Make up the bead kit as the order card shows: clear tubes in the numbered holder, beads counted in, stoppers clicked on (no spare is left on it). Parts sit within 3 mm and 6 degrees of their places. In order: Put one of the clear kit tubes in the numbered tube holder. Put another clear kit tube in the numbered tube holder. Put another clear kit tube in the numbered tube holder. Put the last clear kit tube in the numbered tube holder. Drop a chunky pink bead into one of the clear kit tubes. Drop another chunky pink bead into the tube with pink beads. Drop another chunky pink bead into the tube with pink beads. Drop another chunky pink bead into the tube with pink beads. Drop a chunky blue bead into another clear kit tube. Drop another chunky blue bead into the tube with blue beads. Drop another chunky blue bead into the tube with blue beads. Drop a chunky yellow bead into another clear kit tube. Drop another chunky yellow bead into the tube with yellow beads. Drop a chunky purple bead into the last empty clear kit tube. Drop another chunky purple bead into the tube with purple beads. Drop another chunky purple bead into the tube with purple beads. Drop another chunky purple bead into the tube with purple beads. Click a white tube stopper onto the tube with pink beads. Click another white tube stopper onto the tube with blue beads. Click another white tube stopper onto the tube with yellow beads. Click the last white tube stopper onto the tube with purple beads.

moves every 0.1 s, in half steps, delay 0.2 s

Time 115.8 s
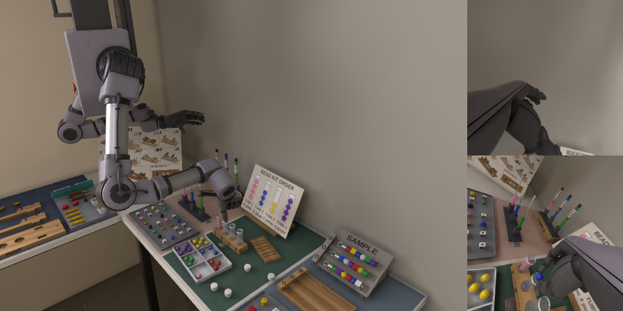C524 R488675506500600500513500599006t514532625i522560626m505544563r488542557l472540551e417613447 L451614598576522438435537433096t515512623i526395624m505394625r484394621l460398603e326611577

hold
Ri500502500m500499503r500499503l500499502
Rt501500500m500500506r500499505l500499504
Rm500499507r500499505l500499504
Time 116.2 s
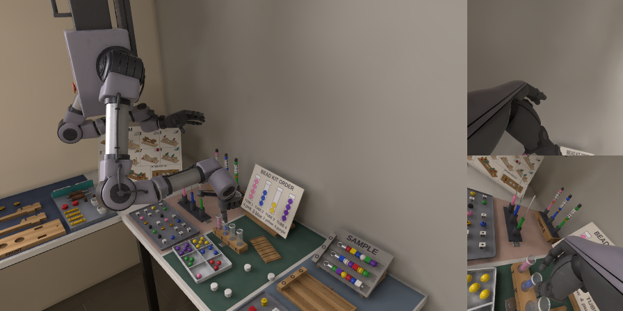C524 R488675506500600500513500599011t514529625i522564626m505544563r488542557l472540551e417613447 L451614598576522438435537433096t515512623i526395624m505394625r484394621l460398603e326611577

Rm500500506r500499506l500499505
R489494494502498500500m500500505l500499504
R471486482504492501500r500499504l500499504
R452492468507484503500m500500502
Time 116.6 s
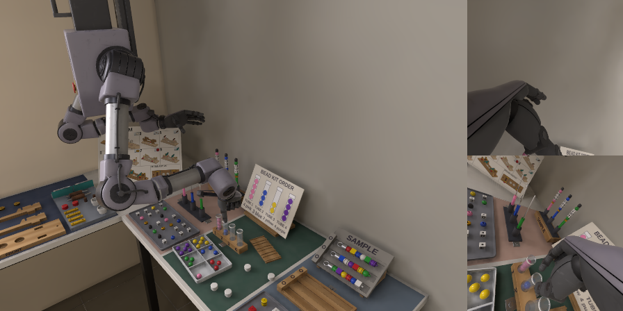C524 R488674506500600500513500599010t515529625i522563626m505543571r489540563l473538557e417613447 L451614598576522438435537433096t515512623i526395624m505394625r484394621l460398603e326611577

R438512460511474504500m500500501
R436530461515468505500
R443538465515466505500
R452540469515468505500
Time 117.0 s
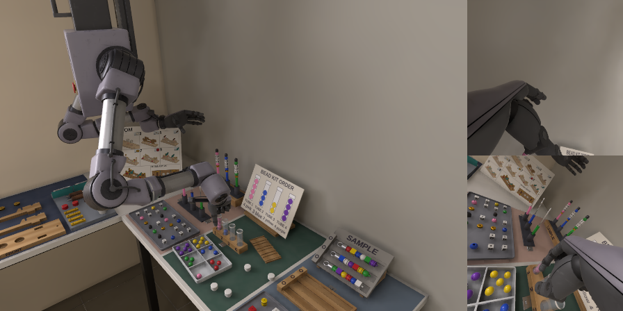C524 R477675500498600506498494600010t515529625i522563626m505544574r489540566l473538560e416604435 L451614598575522438435537434096t515512623i526395624m505394625r484394621l460398603e326611577

R455542473515468505500
R467542479511474504500
R481540488507484503500
R492536493
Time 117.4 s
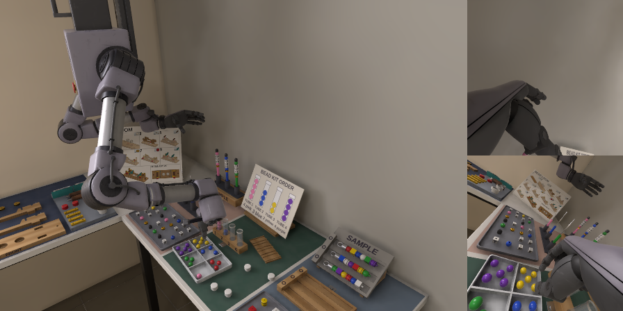C524 R467683493492598516476483595010t515529625i522563626m505544574r489540566l473538560e417601430 L451614598576522438435537433096t515512623i526395624m505394625r484394621l460398603e326611577

R499530494500498502500
R502522491
R504510491
R504502489
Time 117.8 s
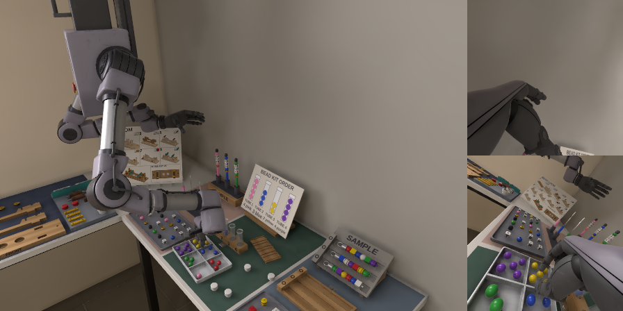C524 R465691492490598518471480594010t515529625i522563626m505544574r489540566l473538560e417605435 L451614598576522438435537433096t515512623i526395624m505394625r484394621l460398603e326611577

R504500489
R502500491
R502500491
R504500491
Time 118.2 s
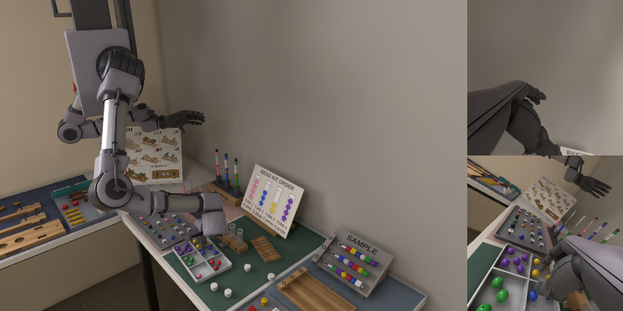C524 R466692490490598518471480594010t515529625i522563626m505544574r489540566l473538560e418605435 L451614598576522438435537433096t515512623i526395624m505394625r484394621l460398603e326611577

R504500491
R503492493
R500478498
R500478498498500498500
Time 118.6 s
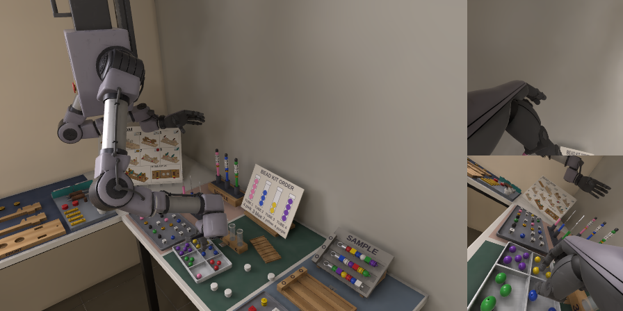C524 R467691488490598518471480594010t515529625i522563626m505544574r489540566l473538560e419604434 L451614598576522438435537433096t515512623i526395624m505394625r484394621l460398603e326611577

R503490493493500497500
R505502487489500494500
R508508480481500490500
R509508477479500488500
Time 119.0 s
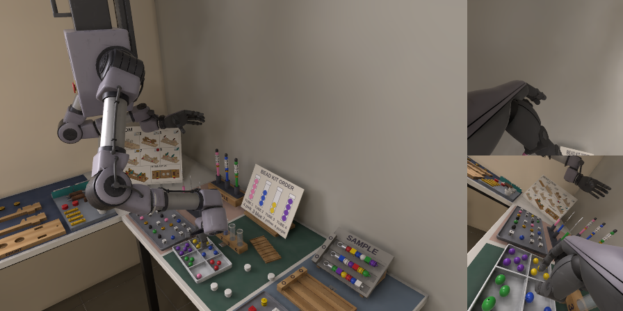C524 R467688487492599514471484594010t515529625i522563626m505544574r489540566l473538560e420601431 L451614598576522438435537433096t515512623i526395624m505394625r484394621l460398603e326611577

R508506482483500489500
R506504489489500494500
R503502495495500497500
hold
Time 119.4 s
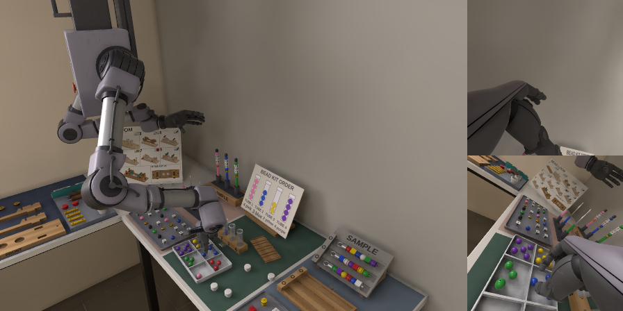C524 R469690482499600501470499595010t515529625i522563626m505544574r489540566l473538560e417600430 L451614598576522438435537433096t515512623i526395624m505394625r484394621l460398603e326611577

hold
R498502498500494500500
R498504498500488500500
R500512498500488500500
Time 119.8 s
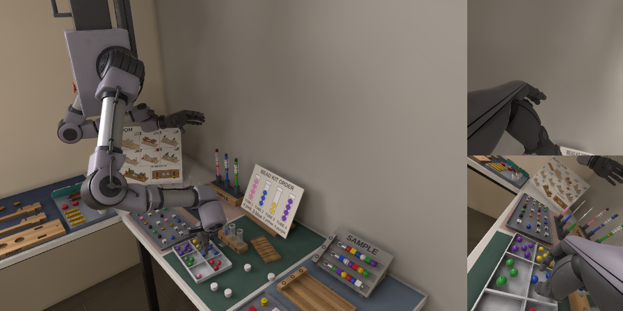C524 R469690481500600500470500595010t515529625i522563626m505544574r489540566l473538560e417601431 L451614598576522438435537433096t515512623i526395624m505394625r484394621l460398603e326611577

R500522500500490500500
R498522500
R498516500
R500508498
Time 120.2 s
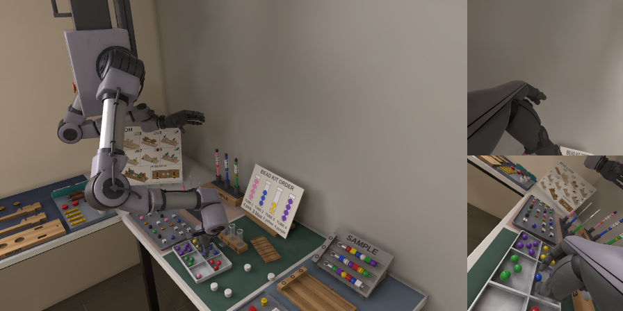C524 R469693481500600500463500593010t515529625i522563626m505544574r489540566l473538560e417603434 L451614598576522438435537433096t515512623i526395624m505394625r484394621l460398603e326611577

hold
hold
R500500500t500503500i500497500
Rt500507500i499493500
hold
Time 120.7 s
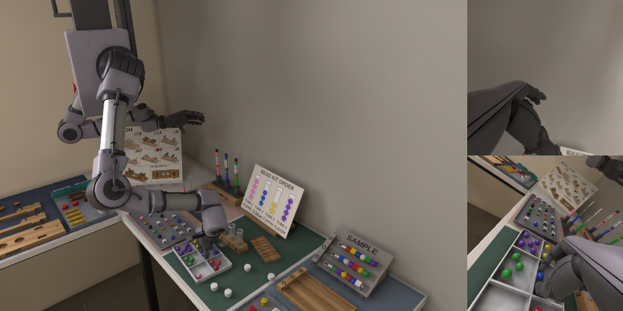C524 R469695481500600500462500593010t515529625i522563626m505544574r489540566l473538560e417605435 L451614598576522438435537433096t515512623i526395624m505394625r484394621l460398603e326611577

Rt500506499i499493499
Ri500494498
Rt501509497i499491496m500500498r500500498l500500498
R500498500t502510497i499490496m500500497r500500497
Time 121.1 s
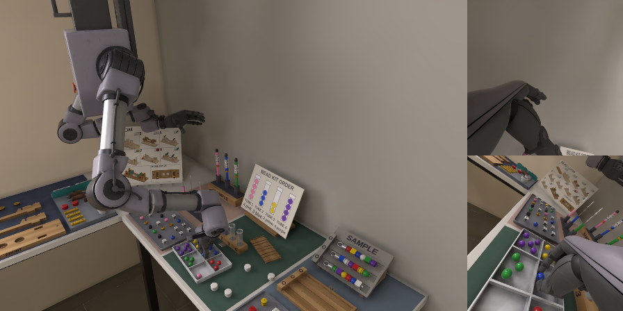C524 R469695481500600500462500593003t514533625i521559627m505544574r489540566l473538560e417605435 L451614598576522438435537433096t515512623i526395624m505394625r484394621l460398603e326611577

R502478502t502512496i499489496m500500497l500500497
R506454507t503511497m500500497r500500497
R522438528m500500497r500500497l500500498
R540432553m500500497l500500498
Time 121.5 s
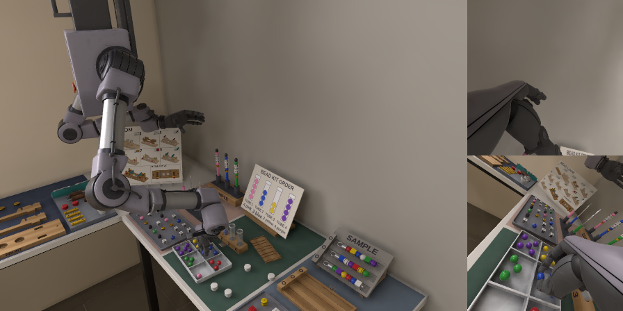C524 R469691481500600500462500593002t514534624i521559626m505544571r489540563l473538557e417604434 L451614598576522438435537433096t515512623i526395624m505394625r484394621l460398603e326611577

R555434574m500500497r500500497l500500498
R560442579
R555464574m500500497r500501497l500501498
R549484565
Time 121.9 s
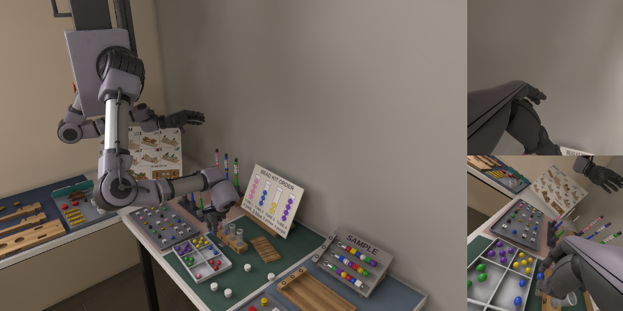C524 R478677493500600500462500593002t514534625i521558626m505544567r489540560l473538555e422604434 L451614598576522438435537433096t515512623i526395624m505394625r484394621l460398603e326611577

R533500546m500500497r500501498l500501498
R521504528
R511504512
Rm500501499r500501499l500501499
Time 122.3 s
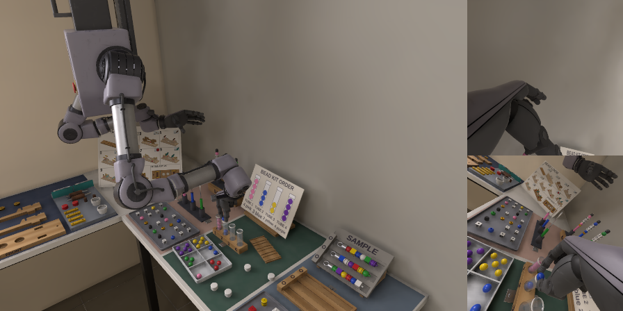C524 R487674506500600500462500593002t514534625i521558626m505544564r488541557l473539553e427614450 L451614598576522438435537433096t515512623i526395624m505394625r484394621l460398603e326611577

R500500500
hold
Rt502508498i499492497r500501500
Rt501503499i500497499r500500501
Rt500499500i500501500
Rr500499500
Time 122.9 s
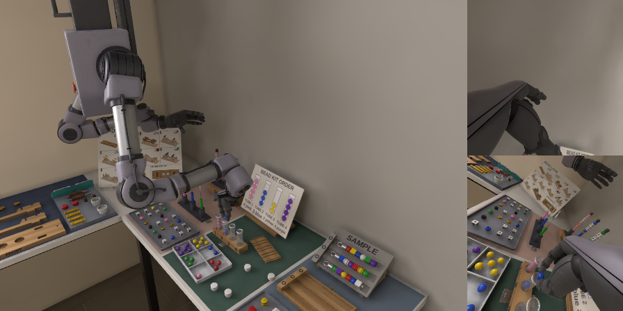C524 R488675507500600500462500593003t514534625i521558626m505545563r488542556l472540552e428616453 L451614598576522438435537433096t515512623i526395624m505394625r484394621l460398603e326611577

Rt500499500i500501500
Rt500499500i500501500
Rt500497500i500503500
Rt501496500i501504500m500499503r500499503l500499502
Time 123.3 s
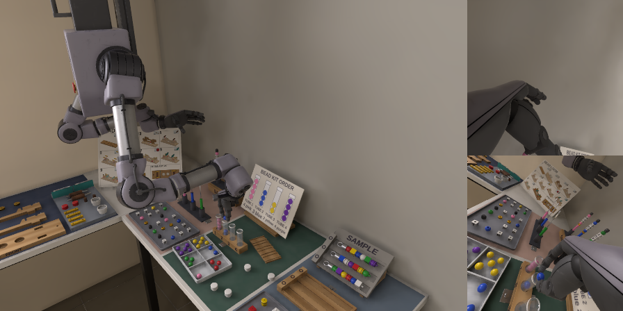C524 R488675507500600500462500593006t514532625i522560626m505545563r488542557l472540552e428616453 L451614598576522438435537433096t515512623i526395624m505394625r484394621l460398603e326611577

Rt501498500m500500506r500499505l500499504
Ri500501500m500500506r500499505l501498505
R498498498m500500506r500499506l500499505
R487490495m500500505r500500505l500499504
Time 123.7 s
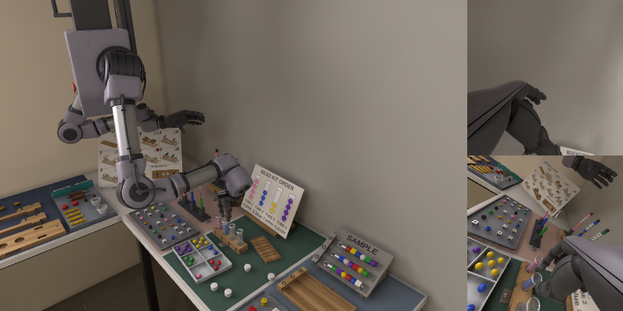C524 R488675507500600500462500593010t514529625i522563626m505544564r488541558l473539552e428616453 L451614598576522438435537433096t515512623i526395624m505394625r484394621l460398603e326611577

R471486490m500499505
R449498481
R431516476r500500501
R425540474
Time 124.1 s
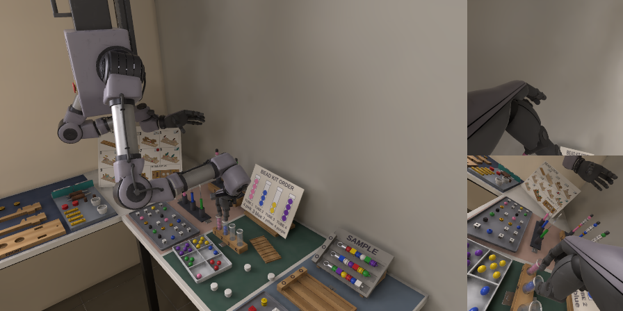C524 R485673506500600500462500593010t514529625i522564626m505544573r489540565l473537559e426614449 L452614598576522438435537433096t515512623i526395624m505394625r484394621l460398603e326611577

R431556474
R444560479
R460554486
R480540492
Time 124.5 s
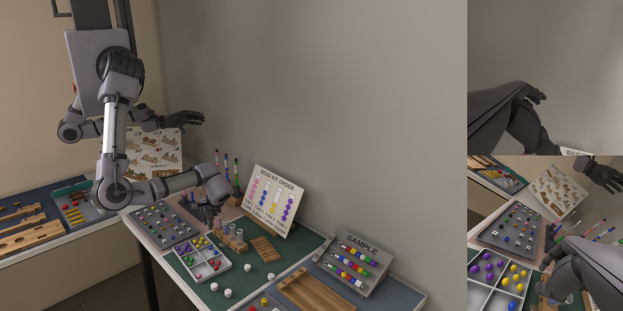C524 R470680500500600500462500593010t514529625i522564626m505543574r489540566l473537559e414611444 L451614598575522438435537434096t515512623i526395624m505394625r484394621l460398603e326611577

R493526497
R500514500
hold
hold
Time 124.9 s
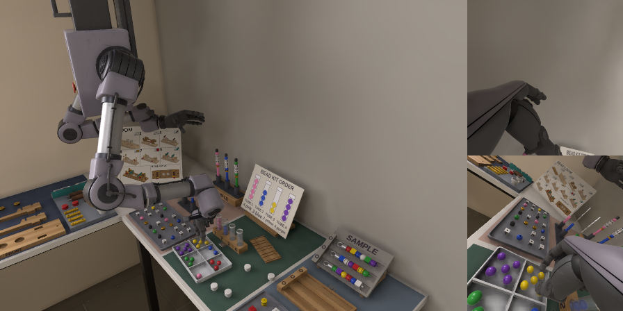C524 R465689498500600500462500593010t514529625i522564626m505543574r489540566l473537559e409612446 L451614598576522438435537433096t515512623i526395624m505394625r484394621l460398603e326611577

hold
R498512498
R498524498
R498524498
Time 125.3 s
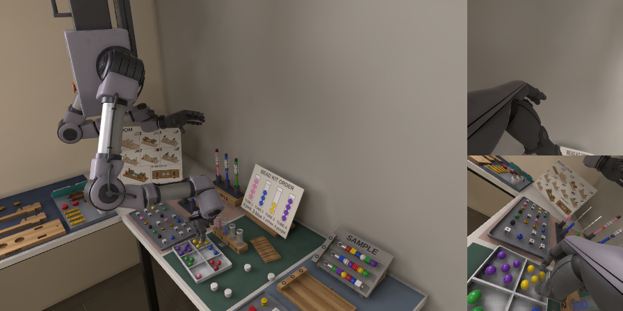C524 R465690498500600500462500593010t514529625i522564626m505543574r489540566l473537559e409612447 L451614598576522438435537433096t515512623i526395624m505394625r484394621l460398603e326611577

R500516498
hold
R500504500
hold
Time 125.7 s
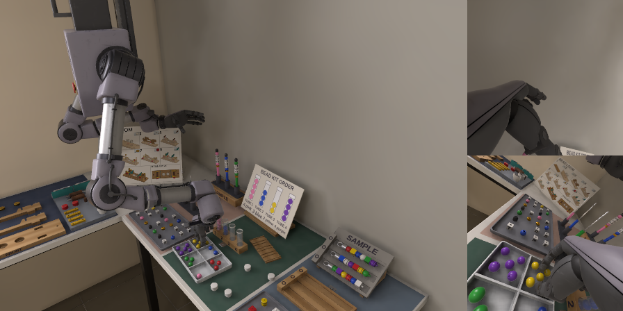C524 R464695498500600500462500593010t514529625i522564626m505543574r489540566l473537559e409613449 L451614598576522438435537433096t515512623i526395624m505394625r484394621l460398603e326611577

hold
Rt501503500i500496500
Rt500506500i499493500
Ri499493500
Rt500506499i499492499
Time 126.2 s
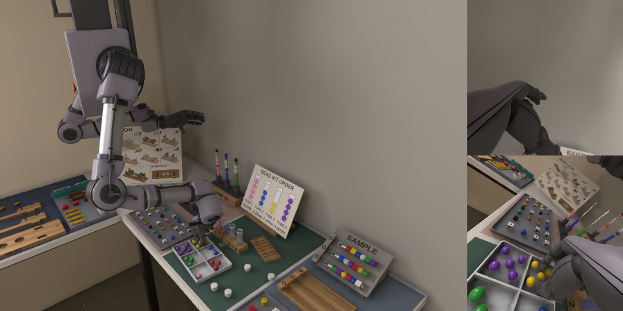C524 R464695498500600500462500593009t515530625i522563626m505543574r489540566l473537559e409613449 L451614598576522438435537433096t515512623i526395624m505394625r484394621l460398603e326611577

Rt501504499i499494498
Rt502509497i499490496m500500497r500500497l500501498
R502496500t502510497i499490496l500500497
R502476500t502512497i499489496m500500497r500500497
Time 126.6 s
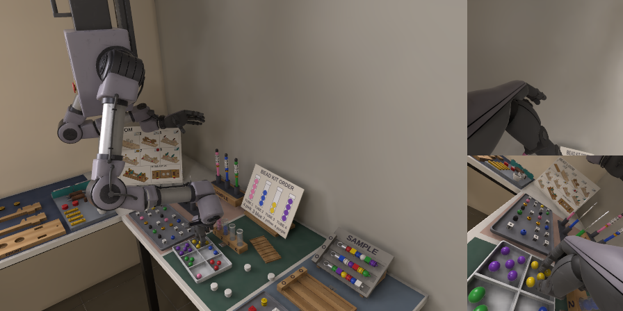C524 R464695498500600500462500593003t514533625i521559627m505543574r489540566l473537559e409613449 L451614598576522438435537433096t515512623i526395624m505394625r484394621l460398603e326611577

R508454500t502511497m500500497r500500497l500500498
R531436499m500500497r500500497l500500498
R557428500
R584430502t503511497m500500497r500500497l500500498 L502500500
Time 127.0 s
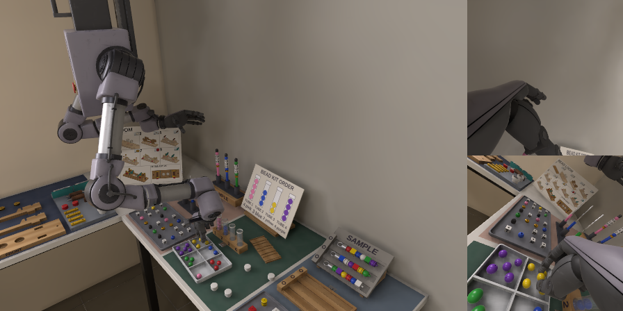C524 R465690498500600500462500593003t514533625i521558626m505543571r489540563l473538556e409612446 L451614598576522438435537433096t515512623i526395624m505394625r484394621l460398603e326611577

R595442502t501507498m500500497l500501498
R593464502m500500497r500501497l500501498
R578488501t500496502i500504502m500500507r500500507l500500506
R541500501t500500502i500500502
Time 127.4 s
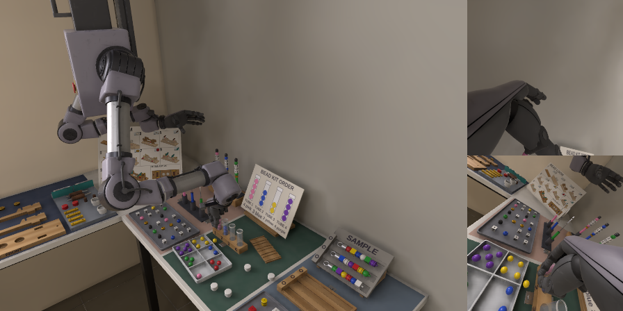C524 R478677498500600500462500593000t515540623i521550624m505543568r489540559l473538554e424609441 L451614598576522438435537433096t515512623i526395624m505394625r484394621l460398603e326611577

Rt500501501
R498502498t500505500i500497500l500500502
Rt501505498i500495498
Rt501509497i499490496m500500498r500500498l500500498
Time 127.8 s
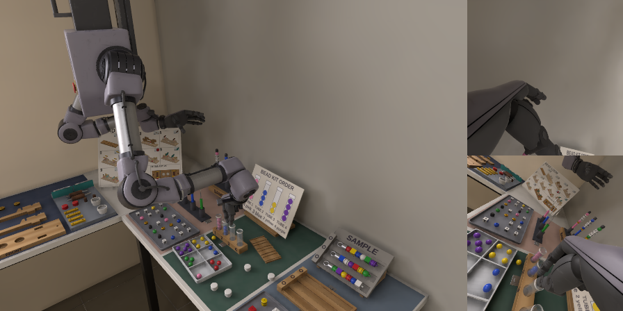C524 R492674498500600500462500593000t515538625i521553626m505543573r489540565l473538559e432610444 L452614598576522438435537433096t515512623i526395624m505394625r484394621l460398603e326611577

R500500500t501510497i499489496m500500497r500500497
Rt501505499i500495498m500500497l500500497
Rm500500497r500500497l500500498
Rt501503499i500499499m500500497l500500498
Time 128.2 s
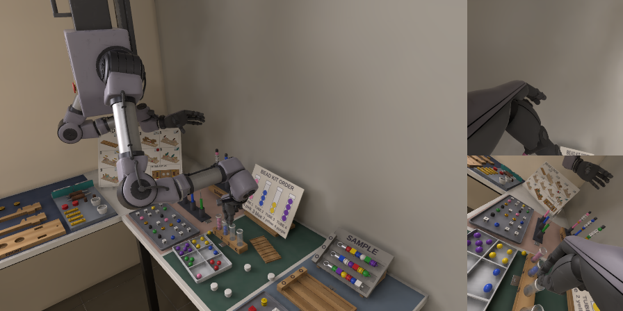C524 R491674498500600500462500593000t514541624i521550625m505543572r489540564l473538558e432610444 L451614598576522438435537433096t515512623i526395624m505394625r484394621l460398603e326611577

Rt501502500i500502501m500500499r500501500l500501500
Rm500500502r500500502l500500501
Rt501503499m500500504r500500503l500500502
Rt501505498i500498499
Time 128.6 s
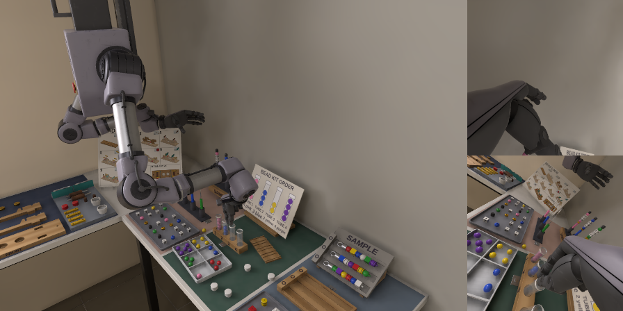C524 R491674498500600500462500593000t514539625i521549625m505543569r489540562l473538556e432610444 L451614598576522438435537433096t515512623i526395624m505394625r484394621l460398603e326611577

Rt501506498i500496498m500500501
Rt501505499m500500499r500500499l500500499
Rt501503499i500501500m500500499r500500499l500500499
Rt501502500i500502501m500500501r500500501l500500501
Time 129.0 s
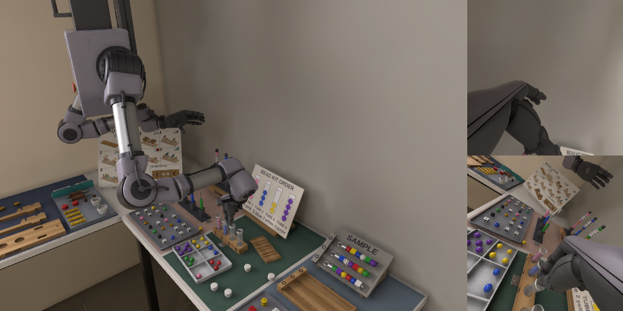C524 R491674498500600500462500593000t514541624i521549625m505543572r489540564l473538558e432610444 L451614598576522438435537433096t515512623i526395624m505394625r484394621l460398603e326611577

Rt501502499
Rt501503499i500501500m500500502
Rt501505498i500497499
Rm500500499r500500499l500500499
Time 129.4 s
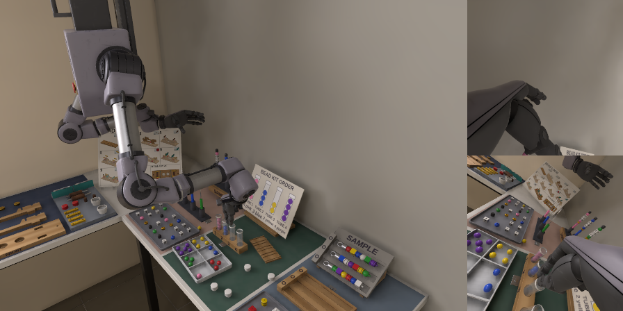C524 R491674498500600500462500593000t514540625i521551626m505543573r489540565l473538558e432610444 L451614598576522438435537433096t515512623i526395624m505394625r484394621l460398603e326611577

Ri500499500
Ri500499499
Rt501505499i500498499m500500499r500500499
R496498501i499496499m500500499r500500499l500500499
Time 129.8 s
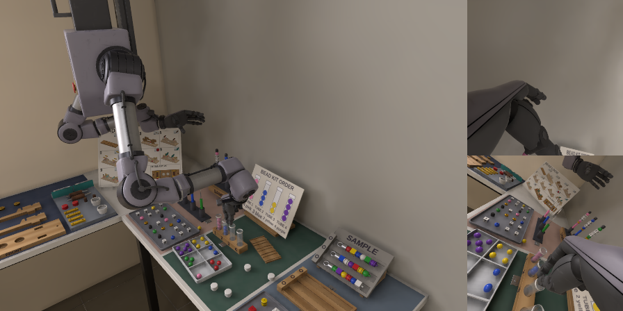C524 R491674498500600500462500593000t513541624i521550626m505543572r489540564l473538558e432610444 L451614598576522438435537433096t515512623i526395624m505394625r484394621l460398603e326611577

R478496501t501500500i500501500l500499500
R456494506500498500500t501491500i501508500m500500502r500500501l500500501
R434498518500496500500t501486500i501513500m500500503r500500503l500500502
R426506535500496500500i501512500l500500502
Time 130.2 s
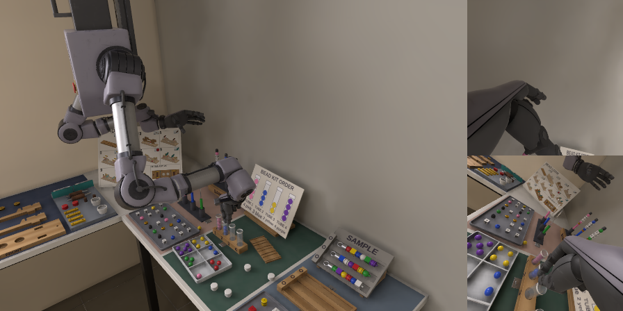C524 R488673499500600500462500592000t514541624i521552626m505543571r489540563l473538557e431610443 L452614598576522438435537433096t515512623i526395624m505394625r484394621l460398603e326611577

R424518556500496500500t500493500
R431528570500496500500
R437538577
R444544570500496502500t501501500i500499500
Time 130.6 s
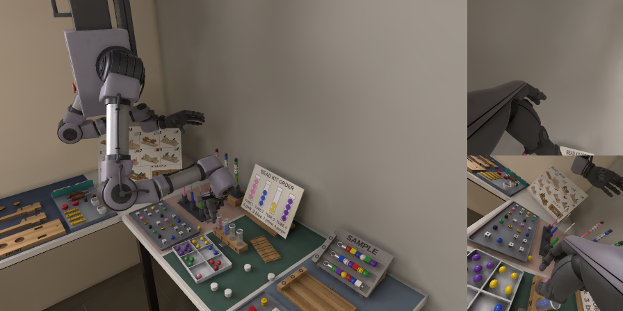C524 R473676507500600500459500591010t514529624i522564626m505543574r489540566l473537559e417614448 L451614598576522438435537433096t515512623i526395624m505394625r484394621l460398603e326611577

R460552550
R480552531
R491542514
R497528505
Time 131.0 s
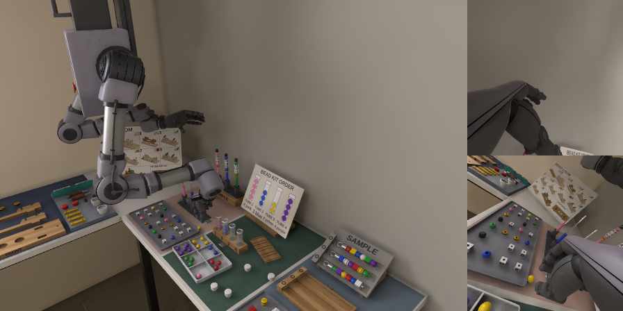C524 R462686520499600501457499590009t515529624i522564626m505543574r489540566l473537559e403621471 L451614598576522438435537433096t515512623i526395624m505394625r484394621l460398603e326611577

R500514500
R502504500500500498500
hold
hold
